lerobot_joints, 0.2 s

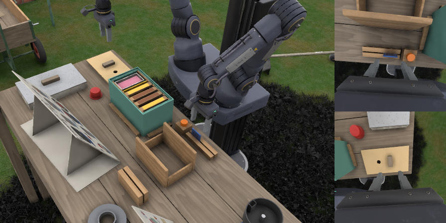R joints -15 11 -29 99 -15 67 -14, 408 -338 183, 0 0 -100, 10 -99 0, 45. L joints -1 -1 -6 134 -28 46 21, 294 261 100, 5 0 -100, 11 -99 0, 62. Torso joints 501. Base. Camera 903 936 1049, -40 -59 -71, -85 52 4
{"right_j1.pos": -14.7, "right_j2.pos": 11.2, "right_j3.pos": -28.7, "right_j4.pos": 99.4, "right_j5.pos": -15.4, "right_j6.pos": 66.9, "right_j7.pos": -13.7, "right_grip.pos": 40, "left_j1.pos": -1.4, "left_j2.pos": -0.9, "left_j3.pos": -5.9, "left_j4.pos": 134.0, "left_j5.pos": -28.3, "left_j6.pos": 45.9, "left_j7.pos": 20.8, "left_grip.pos": 56, "t1.pos": 501.3, "forward.pos": 0.0, "left.pos": 0.0, "turn_left.pos": 0.0}

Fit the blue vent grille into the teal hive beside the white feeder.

{"right_j1.pos": -14.7, "right_j2.pos": 11.2, "right_j3.pos": -28.7, "right_j4.pos": 99.4, "right_j5.pos": -15.4, "right_j6.pos": 66.9, "right_j7.pos": -13.7, "right_grip.pos": 41, "left_j1.pos": -1.3, "left_j2.pos": -0.3, "left_j3.pos": -6.1, "left_j4.pos": 134.5, "left_j5.pos": -29.1, "left_j6.pos": 44.8, "left_j7.pos": 21.6, "left_grip.pos": 56, "t1.pos": 501.3, "forward.pos": 0.0, "left.pos": 0.0, "turn_left.pos": 0.0}
